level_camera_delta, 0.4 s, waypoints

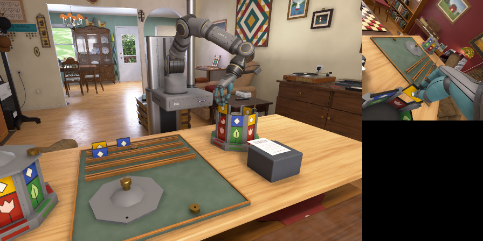R 160 199 802, -2 100 -3, -89 -3 -45, 1, tips 13 31 105, 17 43 106, 3 46 106. Base. Camera 381, -1 32 95, 100 2 0

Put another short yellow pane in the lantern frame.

R500504501500500500499t503514495i499493497m500498499 B500500500
